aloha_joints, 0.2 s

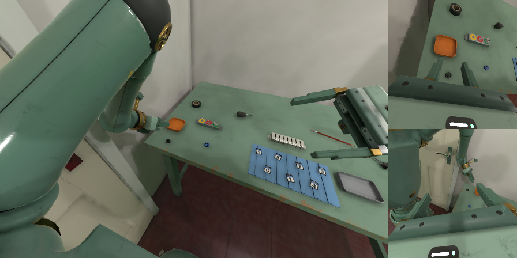R joints 59 33 -16 104 -95 112 -101, 444 -123 312, -26 92 -28, 86 35 37, 110. L joints 135 -15 146 128 115 78 -155, 527 310 112, 73 -18 -66, -13 -98 13, 44. Torso joints 255. Camera 178 29 492, 67 25 -70, 35 -94 0
[2.359, -0.257, 2.554, 2.237, 2.002, 1.365, -2.710, 0.40, 1.022, 0.569, -0.275, 1.816, -1.658, 1.954, -1.761, 1.00, 0.255]

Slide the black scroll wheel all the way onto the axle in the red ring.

[2.290, -0.289, 2.552, 2.250, 2.083, 1.458, -2.915, 0.40, 1.021, 0.569, -0.274, 1.816, -1.657, 1.954, -1.761, 1.00, 0.255]
